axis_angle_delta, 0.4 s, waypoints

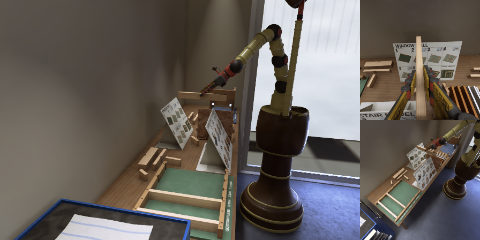R 474 583 1159, 71 19 -68, 26 -96 1, 18. Base. Camera -184 2166 1506, 44 -85 -30, -88 -47 2

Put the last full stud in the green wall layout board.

position: 0.0 0.0 0.0; gripper: 0.8
base: -2.8 8.0 0.0
